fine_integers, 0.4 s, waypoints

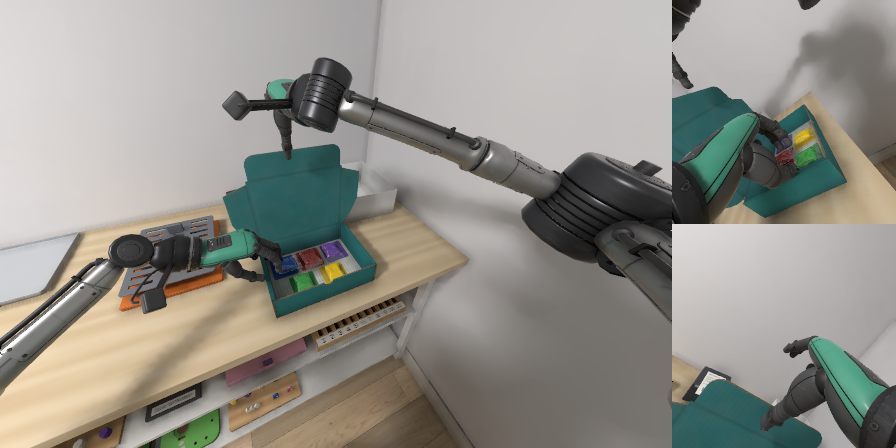R 650 57 350, 60 22 -77, 73 26 64, 96, tips 15 -12 123, 23 106 124, 6 106 125, -10 40 66, -21 39 60. L 481 98 105, 17 -43 -88, -32 82 -47, 26, tips 15 -26 125, 24 -67 125, 6 -68 126, -10 -40 66, -21 -39 60. Base. Head -6 30. Camera 150 -9 480, 79 -9 -61, -10 -99 1
65044,5653,34990,15169,21624,7788,9600,1509,-1223,12301,2330,10561,12426,618,10632,12533,-987,3990,6644,-2099,3905,5997,48074,9816,10489,-5481,29142,-7215,2608,1488,-2630,12459,2380,-6703,12522,624,-6772,12553,-957,-4045,6644,-2144,-3944,5966,0,0,0,-1017,5226

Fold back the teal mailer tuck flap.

65015,5747,34926,15173,21607,7796,9600,1492,-1200,12307,2311,10565,12424,620,10633,12533,-1017,4030,6587,-2069,3898,5989,48083,9814,10478,-5480,29141,-7215,2562,1508,-2611,12382,2378,-6743,12523,621,-6766,12556,-958,-4046,6655,-2128,-3945,5972,0,-4,0,-1006,5228
